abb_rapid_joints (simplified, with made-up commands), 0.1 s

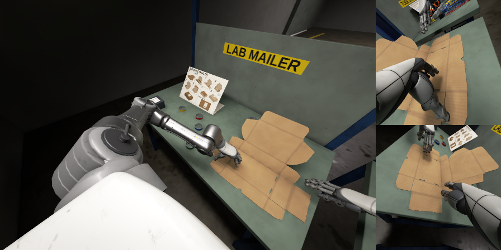R joints 43 65 -57 105 82 -53 -22, 593 -305 959, -6 -12 -99, 42 90 -14, 39, tips 30 105 101, 29 155 105, 5 166 110, -19 156 105. L joints 40 57 -75 119 40 -39 21, 510 132 907, 1 0 -100, -50 86 -1, 104, tips 9 10 133, 25 -112 135, 7 -113 135, -12 -113 131. Torso joints 866. Base. Camera 105 47 1567, 51 48 -71, 69 -73 0
T_ROB_R: MoveAbsJ [42.8,64.6,-56.6,104.8,82.4,-53.2,-22.5], v10, fine, tool0;
T_ROB_R: g_MoveTo 39.5;
T_ROB_R: Set_thumb [30.5,104.8,101.0];
T_ROB_R: Set_index [28.6,155.1,104.8];
T_ROB_R: Set_middle [4.7,165.8,109.7];
T_ROB_R: Set_ring [-18.9,156.0,105.1];
T_ROB_L: MoveAbsJ [40.1,56.6,-75.0,119.0,39.6,-38.8,21.4], v10, fine, tool0;
T_ROB_L: g_MoveTo 103.7;
T_ROB_L: Set_thumb [8.8,9.9,132.9];
T_ROB_L: Set_index [24.7,-112.4,134.8];
T_ROB_L: Set_middle [6.5,-112.8,135.2];
T_ROB_L: Set_ring [-11.8,-113.4,130.8];
Set_torso [865.6];
Set_base [0.0,0.0,0.0];

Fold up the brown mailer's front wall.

T_ROB_R: MoveAbsJ [43.0,64.3,-56.7,104.7,82.2,-53.3,-22.2], v40, fine, tool0;
T_ROB_R: g_MoveTo 39.0;
T_ROB_R: Set_thumb [30.7,104.9,101.2];
T_ROB_R: Set_index [28.5,155.2,104.6];
T_ROB_R: Set_middle [5.3,165.8,109.7];
T_ROB_L: MoveAbsJ [40.2,56.8,-75.1,118.7,40.1,-38.5,21.1], v30, fine, tool0;
T_ROB_L: Set_thumb [8.4,9.9,132.8];
T_ROB_L: Set_index [24.6,-112.9,134.5];
T_ROB_L: Set_middle [6.7,-113.1,135.5];
T_ROB_L: Set_ring [-11.7,-113.2,130.9];
Set_base [0.4,-0.5,0.1];
